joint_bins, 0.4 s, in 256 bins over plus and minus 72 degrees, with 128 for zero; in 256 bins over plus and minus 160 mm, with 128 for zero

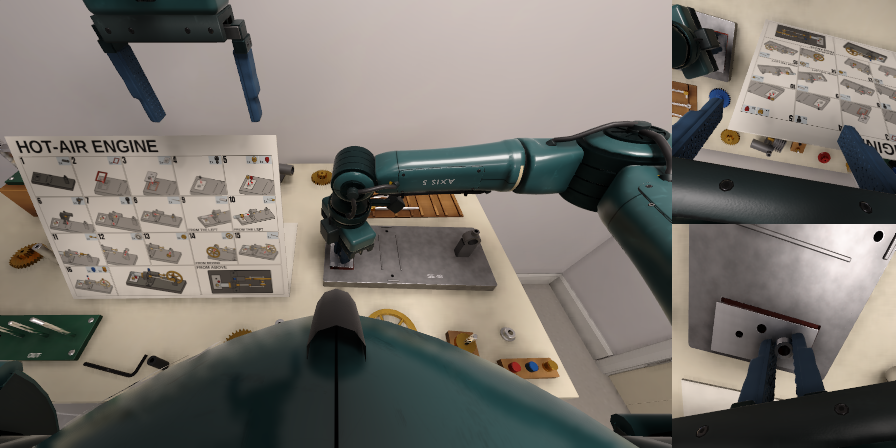R joints 83 20 -98 104 -100 78 -33, 398 -13 42, 3 6 -100, -88 -47 -5, 17. L joints 118 39 -87 100 -64 106 -115, 410 159 335, 0 0 -100, 0 100 0, 110. Torso joints 379. Base. Head 0 50. Camera 106 0 483, 64 0 -77, 0 -100 0

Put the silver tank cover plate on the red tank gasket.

128 128 128 128 128 128 128 1 128 128 128 128 128 128 128 255 128 128 128 128 128 128
